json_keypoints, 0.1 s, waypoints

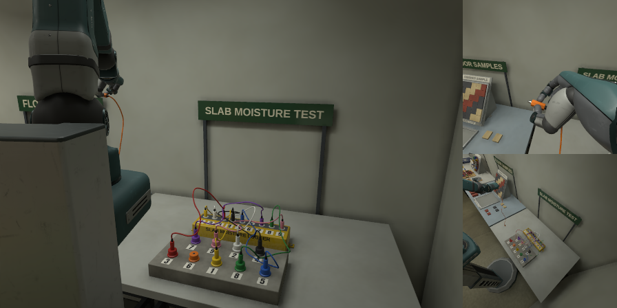R 609 229 529, 33 60 -73, 93 -33 15, 3, tips 17 33 108, 18 55 110, 6 46 62. Base. Camera -420 -315 597, 96 9 -25, 9 -100 0
{"arm": {"points": [569.8, 156.7, 616.5, 598.3, 232.9, 527.5, 619.4, 225.5, 530.8], "thumb": [17.2, 32.9, 107.9], "index": [18.5, 55.3, 109.7], "middle": [6.4, 45.6, 62.1]}, "base": [0.0, 0.0, 0.000]}

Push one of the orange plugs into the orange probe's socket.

{"arm": {"points": [516.8, 180.1, 601.7, 539.3, 240.6, 500.0, 558.6, 238.4, 505.0], "thumb": [20.1, 57.6, 90.7], "index": [25.7, 28.3, 84.7], "middle": [6.4, 45.6, 62.2]}}
